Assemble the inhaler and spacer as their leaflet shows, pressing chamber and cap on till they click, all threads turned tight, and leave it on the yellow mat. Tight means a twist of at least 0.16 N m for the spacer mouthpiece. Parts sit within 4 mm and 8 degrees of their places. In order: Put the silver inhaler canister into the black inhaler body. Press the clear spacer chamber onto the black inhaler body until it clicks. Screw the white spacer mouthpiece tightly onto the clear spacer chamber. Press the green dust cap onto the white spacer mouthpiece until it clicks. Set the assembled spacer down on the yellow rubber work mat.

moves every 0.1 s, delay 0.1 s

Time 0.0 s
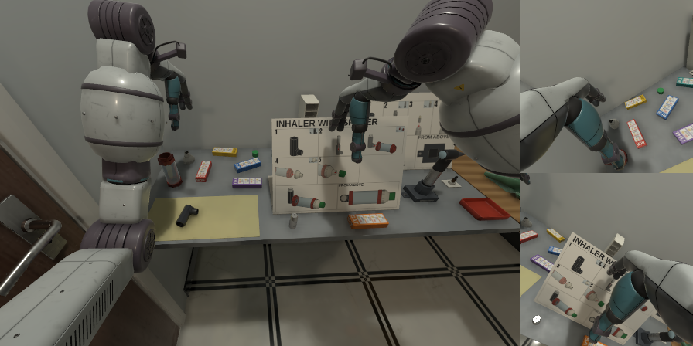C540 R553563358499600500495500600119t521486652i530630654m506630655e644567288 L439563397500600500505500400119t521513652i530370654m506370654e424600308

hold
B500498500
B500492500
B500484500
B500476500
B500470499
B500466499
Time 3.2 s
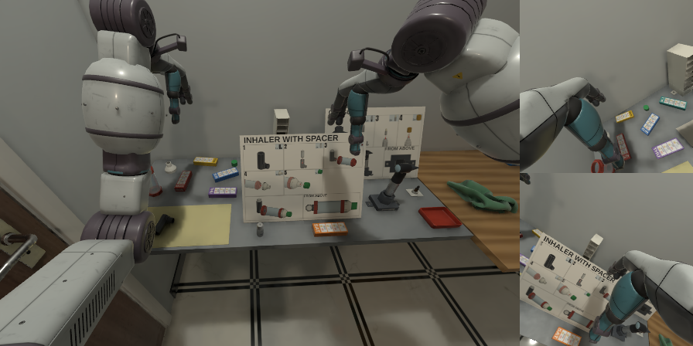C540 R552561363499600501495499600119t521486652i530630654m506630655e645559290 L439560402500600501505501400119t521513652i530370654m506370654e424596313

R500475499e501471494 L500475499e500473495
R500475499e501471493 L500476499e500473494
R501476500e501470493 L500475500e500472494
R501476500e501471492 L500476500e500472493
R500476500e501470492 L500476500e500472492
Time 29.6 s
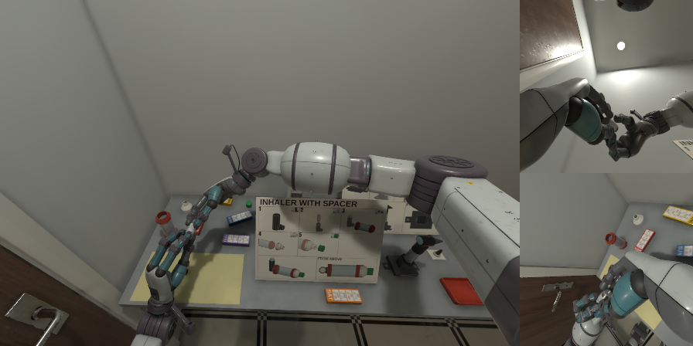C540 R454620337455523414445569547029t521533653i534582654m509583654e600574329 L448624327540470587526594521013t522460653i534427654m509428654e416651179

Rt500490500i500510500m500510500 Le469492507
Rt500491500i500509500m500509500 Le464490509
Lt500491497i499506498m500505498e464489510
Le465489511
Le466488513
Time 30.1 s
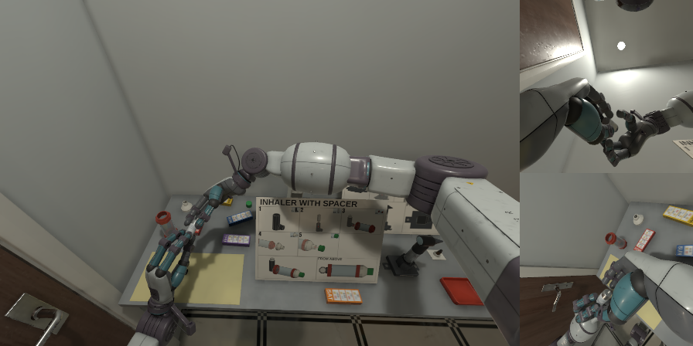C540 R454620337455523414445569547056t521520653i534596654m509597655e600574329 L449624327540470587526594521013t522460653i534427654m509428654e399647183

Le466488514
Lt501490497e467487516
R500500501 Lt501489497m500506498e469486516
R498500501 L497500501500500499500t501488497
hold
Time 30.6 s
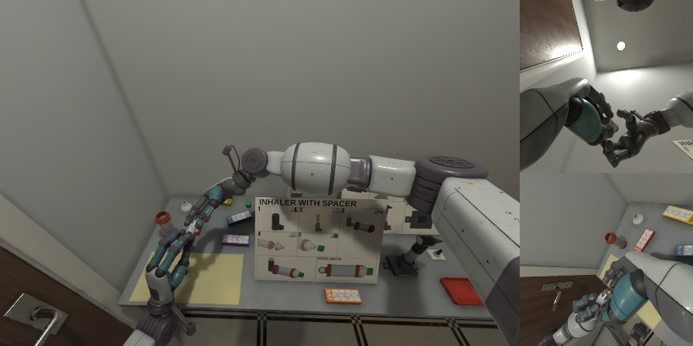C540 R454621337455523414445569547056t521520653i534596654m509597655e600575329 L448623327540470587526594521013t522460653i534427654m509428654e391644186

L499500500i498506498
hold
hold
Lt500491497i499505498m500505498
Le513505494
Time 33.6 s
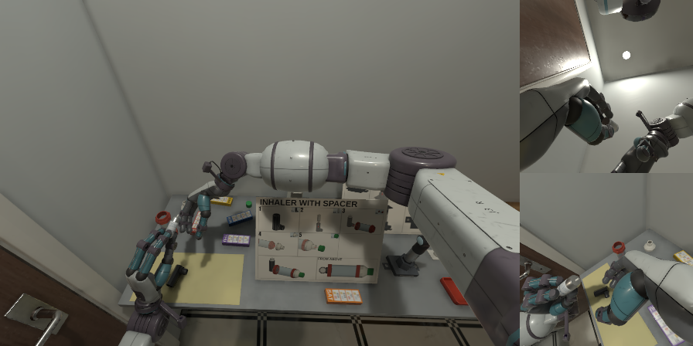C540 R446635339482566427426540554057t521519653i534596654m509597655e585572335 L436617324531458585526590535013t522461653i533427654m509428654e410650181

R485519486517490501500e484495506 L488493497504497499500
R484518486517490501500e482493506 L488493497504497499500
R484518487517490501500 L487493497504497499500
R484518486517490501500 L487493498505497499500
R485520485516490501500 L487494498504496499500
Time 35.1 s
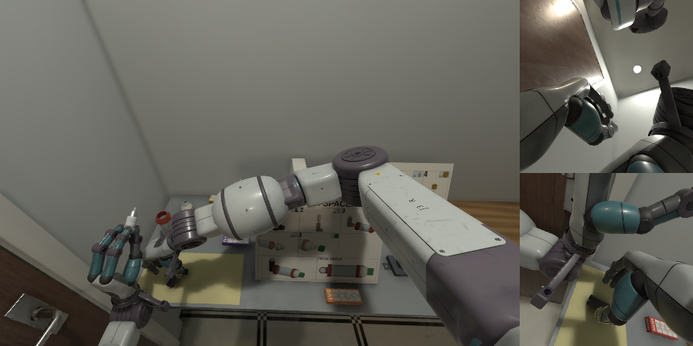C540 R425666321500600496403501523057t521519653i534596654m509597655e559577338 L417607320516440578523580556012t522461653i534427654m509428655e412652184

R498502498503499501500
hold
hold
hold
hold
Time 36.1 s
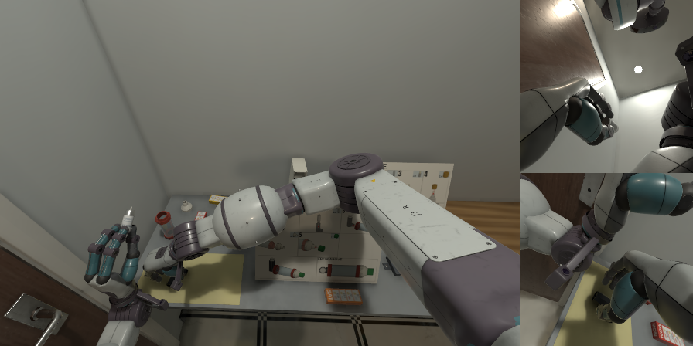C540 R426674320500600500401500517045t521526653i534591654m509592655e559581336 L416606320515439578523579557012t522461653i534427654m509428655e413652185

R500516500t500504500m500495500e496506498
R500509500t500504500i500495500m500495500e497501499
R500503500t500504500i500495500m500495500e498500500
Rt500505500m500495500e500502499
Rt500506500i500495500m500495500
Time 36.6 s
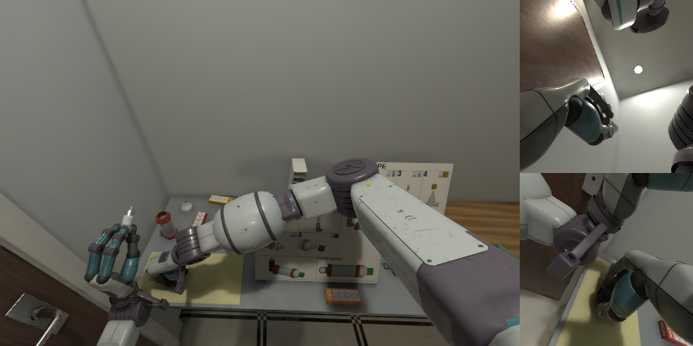C540 R426678320500600500401500517033t521530654i533583654m509584655e557582336 L416606320515439578523579557012t522461653i534427654m509428655e413652185

Rt500506500i500495500m500495500
Rt500507499i500495500m500495500
Rt500509499i500495500m500495500
Ri500495500m500495500
Rt500505499i500495500m500498500
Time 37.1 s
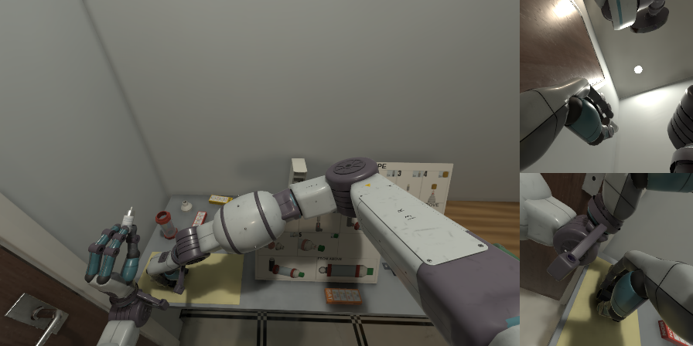C540 R426678320500600500401500517025t521532654i534576655m509577655e557582336 L416606320515439578523579557012t522461653i534427654m509428655e412652185

Rt501510497i500497499m500497498
Rt502525493i498491497m499490496
Rt504539487i497486494m499485493
Rt505541485i497483493m499483492
Rt505541485i498482493m499482492
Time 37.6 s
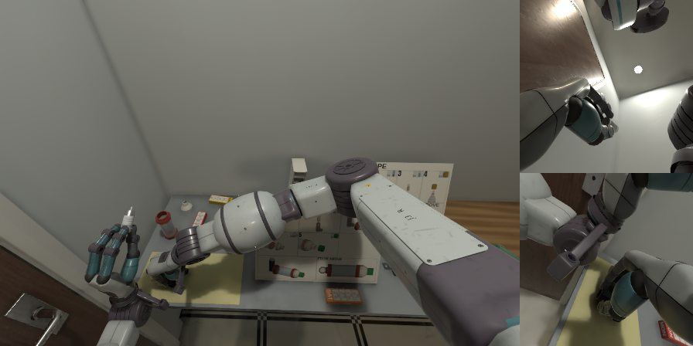C540 R426678320500600500401500517021t521534653i533575654m509575654e557582336 L416606320515439578523579557012t522461653i534427654m509428655e413652185

hold
R501495501500500500500 L500501500500500501500
R502483502m498482491 L501502500499500501500
R506474505499499499500 L502505499497500502500i498506498
R512473508497499498500 L505510498494500503500
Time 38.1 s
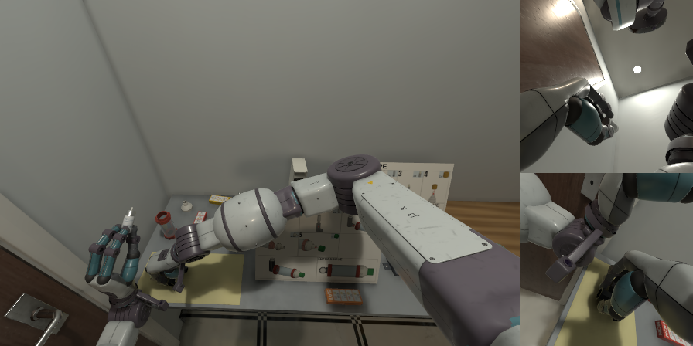C540 R427673321501600500401501516020t521534654i534575654m509576654e559578337 L417607320516441579522580556013t522461653i534427654m509428655e412652184

R519479512496499496500 L507517498490499505500
R525485516494499495500 L510522498487498506500
R530489520493498493500 L511526498485498507500
R534492523492498493500 L513528497483498508500t501489497
R533493524492498492500 L513529497482498509500t501487497i499507498m500506498
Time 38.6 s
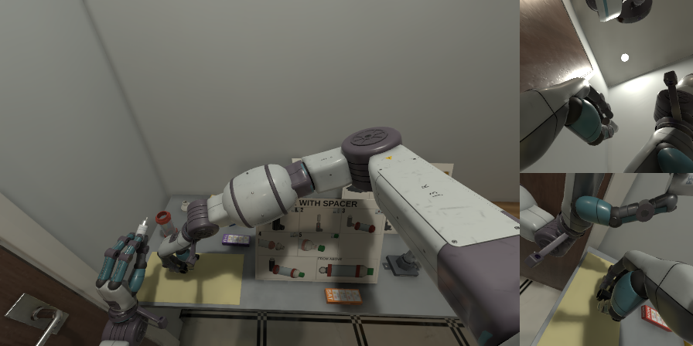C540 R440665329510599490401511513020t521534654i534575654m509576654e565561341 L422619320519462591511592536013t521461653i533427654m509428654e410647173

R530495523492498492500 L514530497482499509500t501486496i499508497m500507497
R521495522492498492500 L514530498482499509500
R511497521492498492500 L514530498482498509500
R500499520492498492500 L513530499482498510500
R491500518492498492500e474505502 L514529499482498509500
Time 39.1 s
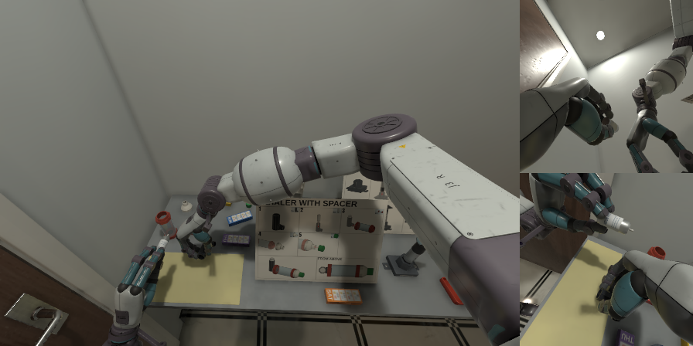C540 R450663339523595478403525507020t521534654i534575654m509576654e566558341 L429636320519495598495600506012t521460653i534428654m509428655e407640161

R486500517492498492500 L514529499482498509500
R483499517493498492500 L514528499482498509500
R484500515493498493500 L513528501483499508500
R485501513494498494500 L513526504485499507500
R490501510496499495500 L510522508488499506500
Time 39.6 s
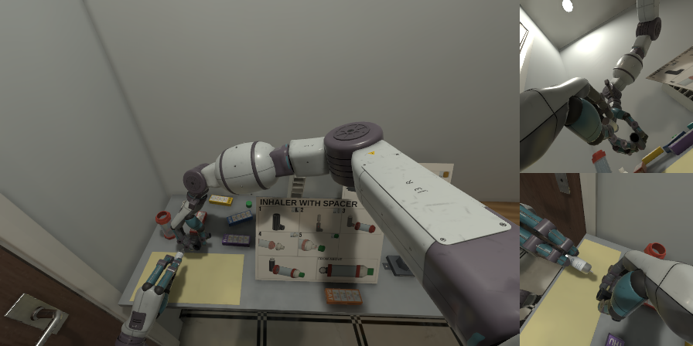C540 R443662346535587466407537499020t521534654i534575654m509576654e550563341 L436652320514526596481595477012t521460653i534428654m509428655e406636155

R493500507498500497500 L508516512492500504500
R497500504499500498500 L505509512496500502500
L503505509
L501502505t501488497i498506498m500506498
Lt501490497i499505498m500504498
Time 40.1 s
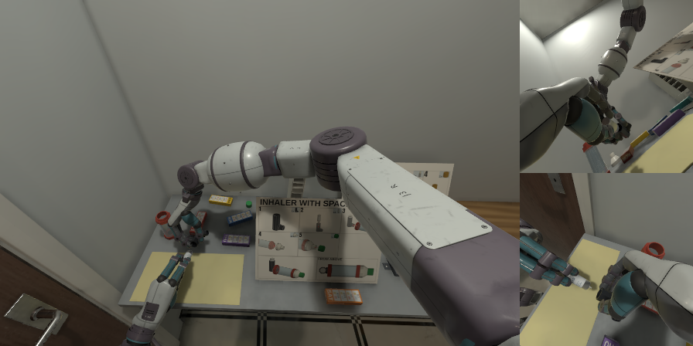C540 R441662348538585464408540498020t521534654i534575654m509576654e545564341 L438657325512533594477593470012t521461653i534428654m509428655e407638158

hold
hold
Lt501490498
hold
hold
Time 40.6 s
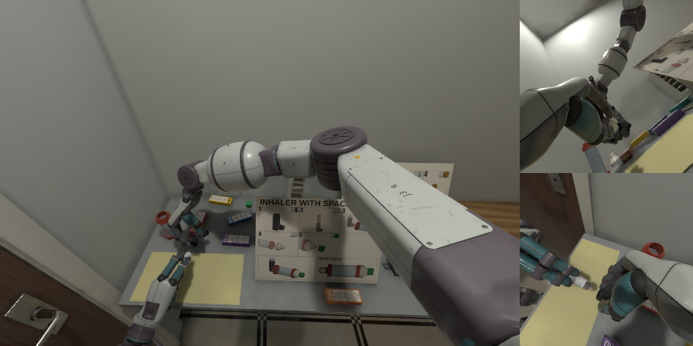C540 R441662348538585464408540498020t521534654i534575654m509576654e545564341 L438657325512533593477593470013t522461653i534428654m509428654e406638159

L501499504
L502497508
R499500500 L502496509
L501497507
L501498505
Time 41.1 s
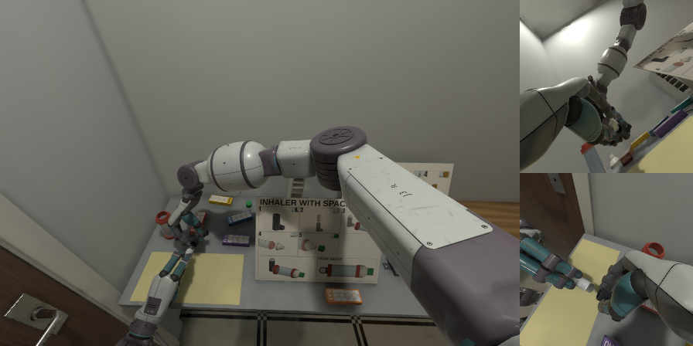C540 R441662348538585464408540498020t521534654i534575654m509576654e545564341 L439656328512533593477593470013t522461653i534428654m509428654e406639161

L501498503
hold
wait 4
L500501501
L500501503499499500500
L501501505
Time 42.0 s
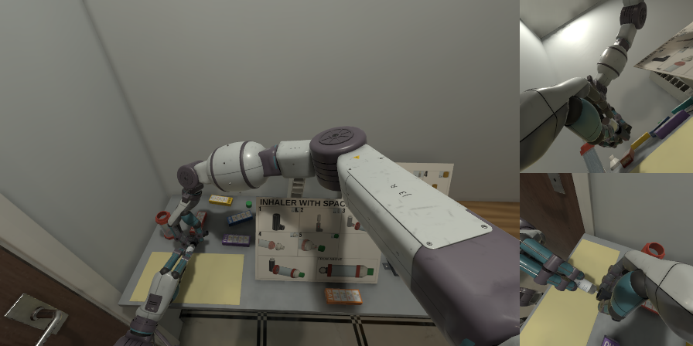C540 R441662348538585464408540498020t521534654i534575654m509576654e545564341 L439656329512533593477593470013t522461653i534428654m509428654e407640162

L501501506499499501500
L501502506499500501500
L500502505499500500500
L500502505
L501502505
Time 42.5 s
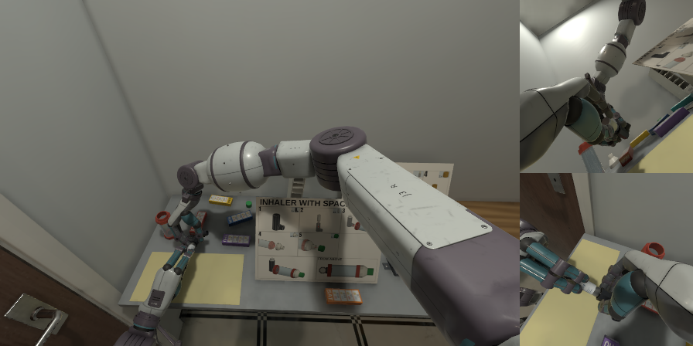C540 R441662348538585464408540498020t521534654i534575654m509576654e545564341 L439656331511535593477592468013t522461653i534428654m509428654e407642164

L501501506
L501502506
L500502506
L500502505
L500501505
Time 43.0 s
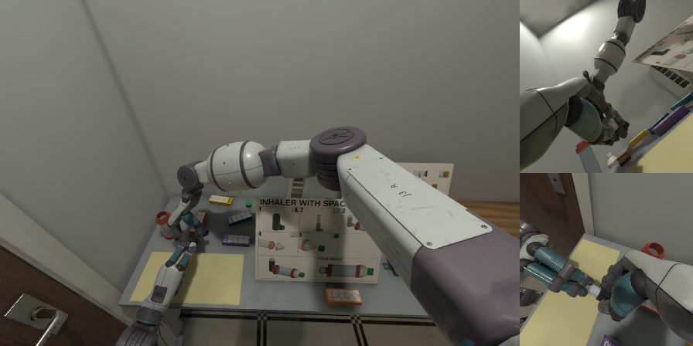C540 R441662348538585464408540498020t521534654i534575654m509576654e545564341 L440657334511535593477592468013t522461653i534428654m509428654e408643167

L501502505
L501502506
L501502506
L501502505t502490497m499505498
L501502505
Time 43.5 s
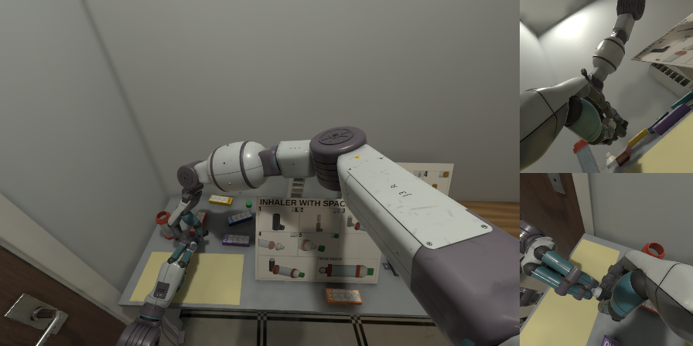C540 R441662348538585464408540498020t521534654i534575654m509576654e545564341 L440658337511535593477592468013t522461653i534428654m509428654e408645170

L500502505
Ri496481492 L500501506
L501502505
L501502505
L501502506
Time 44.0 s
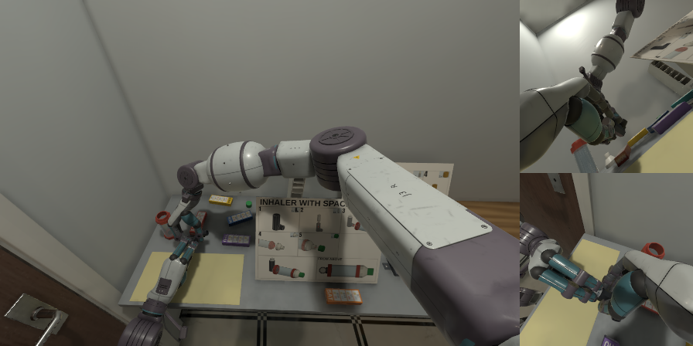C540 R441662348538585464408540498020t521534654i533575654m509575654e545564341 L440659340511535593477592468013t522461653i534427654m509428654e408646172

L501501506
L501502505t501488497i498506498
R500500499 L499500498t501486496i498507498m500505498
hold
hold
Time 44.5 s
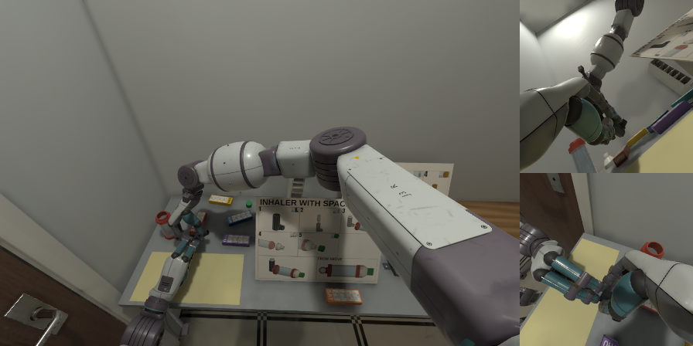C540 R441662348538585464408540498020t521534654i533575654m509575654e545565341 L440660340511535593477592468012t523460653i533427654m509429654e408646172

hold
hold
hold
Lt500490497i499506498m500504499e496499501
Le487496503
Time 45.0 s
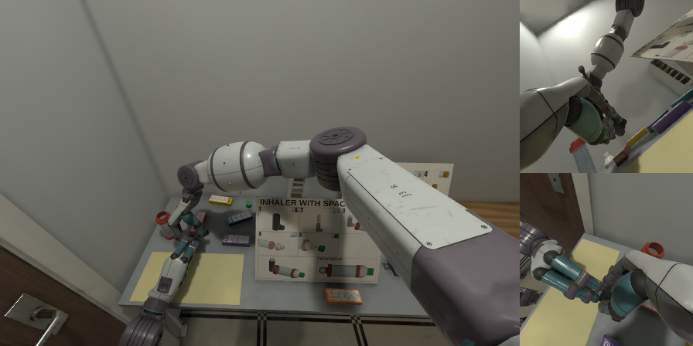C540 R441662348538585464408540498020t521534654i533575654m509575654e545565341 L440660340511535593477592468012t523460653i533427654m509429654e408646173

Le480494505
Le477493506
Le476492507
Le476491508
Le476491510
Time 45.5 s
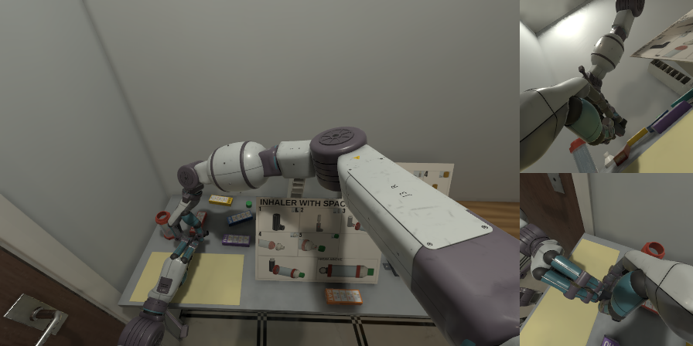C540 R441662348538585464408540498020t521534654i533575654m509575654e545564340 L440659340511535593477592468012t522461653i534427654m509429654e397642176

L500501500t500489497e474490510
Lt499490497e473489511
Lt500493498i499504499m500502499e475490512
R499501500 L499501500t500498500i500501500m500501500
R499502500 Lt501500500i500499500m500499500
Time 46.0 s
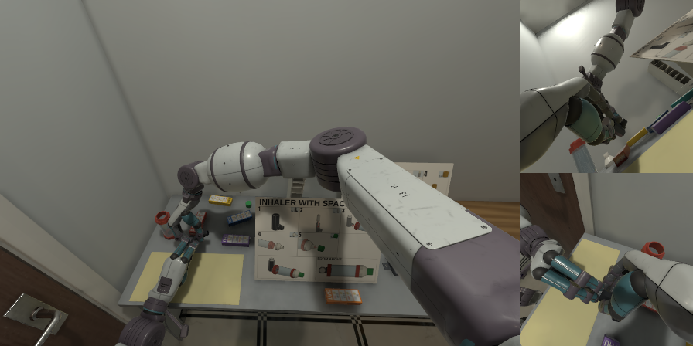C540 R441662349538585464408540498020t521534654i533575654m509575654e545564341 L440659340511535593477592468013t522461653i534427654m509428654e391640178

Lt500501500
Li500499500m500499500
Lt500501500i500499500m500499500
Lt500503500i500496500m500496500
Lt500508500i500491500m500488500
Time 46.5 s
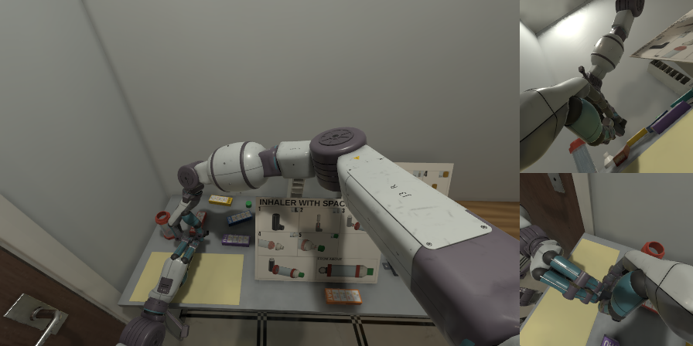C540 R441663348538585464408540498020t521534654i533575654m509575654e545565341 L440660340511535593477592468017t522463653i534425655m509427655e391640178

Lt499509500i500490500m500487500
Lt499506500m500492500
Lt499501500
Lt500498500e507503497
Lt500498500e517507494
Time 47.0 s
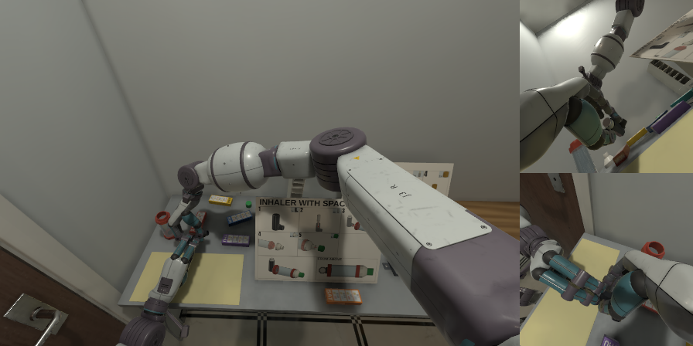C540 R441663348538585464408540498020t521534654i533575654m509575654e545565341 L440660340511535593477592468037t521471653i534414655m509414655e392641177

L500500500500500499500e524509492
Le525509492
Le524508493
Le523508493
Le523507495
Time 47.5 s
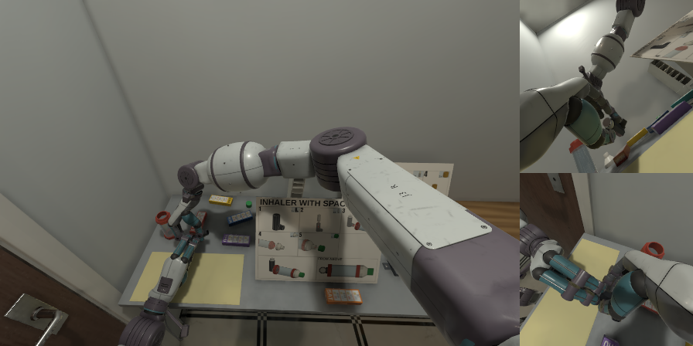C540 R441663348538585464408540498020t521534654i533575654m509575654e545565341 L441660340511535593478592468035t522470653i534414655m509414655e404645174

Le523507495
Le520506497
hold
hold
hold
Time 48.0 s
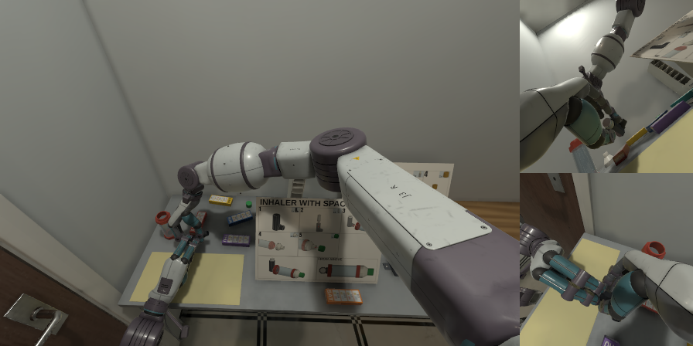C540 R441663348538585464408540498020t521534654i533575654m509575654e545565341 L441660340511535593478592468035t522470653i534414655m509414655e411647172

hold
hold
L497495489500499499500t500501500i500499500m500499500
R500499500 L494492478501499497500t500504500i500496500m500496500
R500498499 L490492474502498494500t500508500i500493500m500493500
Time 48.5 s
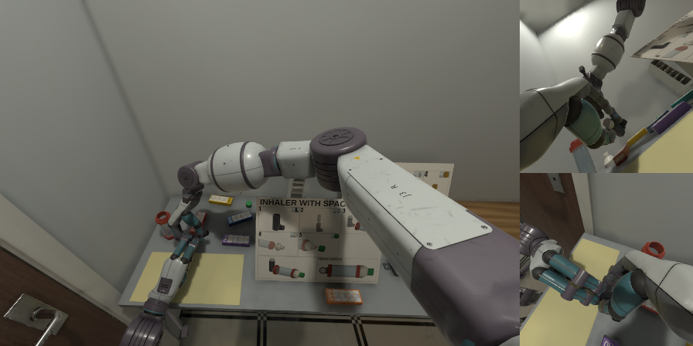C540 R441663348538585464408540498020t521534654i533575654m509575654e545565340 L440658337511535593479592468036t522470653i534414655m509414655e412645167

R500497499499500500500 L487493479504497491500t500510500i500490500m500490500
R500497500 L483496487505495487500t500511500i500489500m500489500
R500498500 L481499491506495485500t500511500i500489500m500489500
R499498500499499500500 L479500495507494483500t500511500i500490500m500490500
R499497500 L479500495507494482500
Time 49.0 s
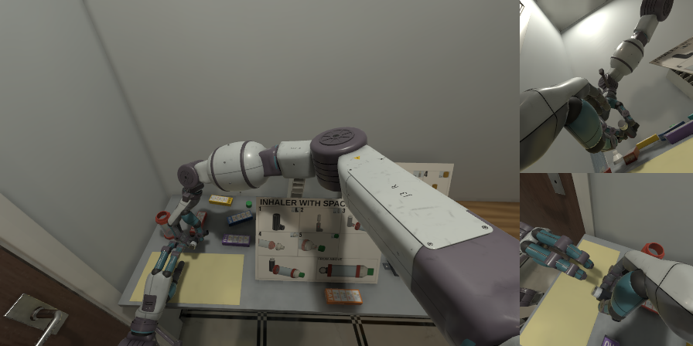C540 R441661348538585464408540498020t521534654i533575654m509575654e545565341 L432656329511526596500597474067t521485653i534398655m509398655e421645161

R499497499 L478501496507493481500
R500496500499500499500i498482493 L478500496507493482500e524507504
R500496500 L479500496507493482500e512505505
R499497500499500500500 L479501496507493482500e501502504
R499497500499499500500 L478501496507493481500e496502505
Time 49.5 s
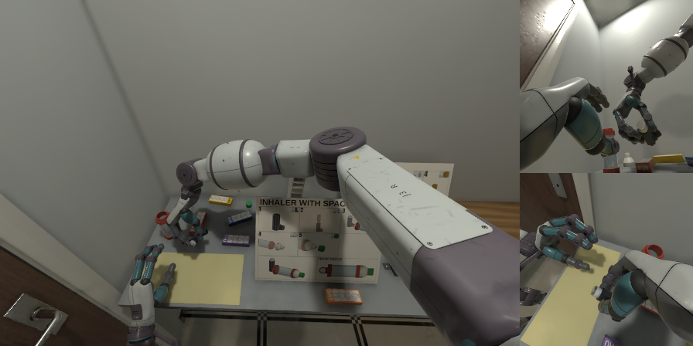C540 R441659348539584462409540496020t521534654i534575654m509575654e544564341 L421655327507511599533594487077t521491653i534394655m509394655e428647162

R499496500 L478500496507493481500e494502506
R500497500499500500500 L479501496507493482500e493502506
R500496500499500500500 L479499497507493482500e491501506
R500496500 L481500499506494482500e494502507
R499497499498499500500 L483502501504494482500e498503507
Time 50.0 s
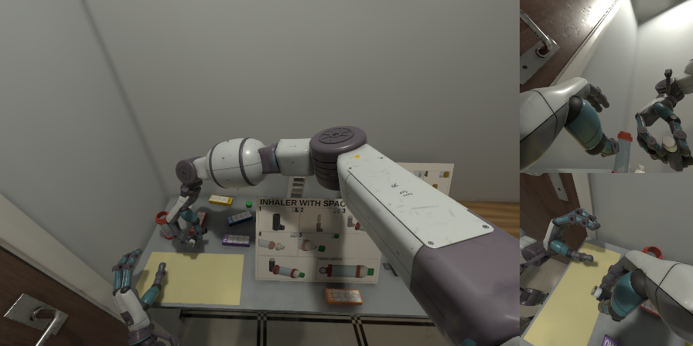C540 R440658348539584461409540495020t521534654i534575654m509575654e544564341 L409654325498498600562579503077t521491653i534394655m509394655e424647165

R499496500 L487504507501496481500e500504507
R499496500 L491504513498498481500e501504508
R500496500499500500500 L495505518495499482500e504505509
R499495499498500500500 L498506522493500482500e502505510
R500496499 L500508524491502482500e502505510
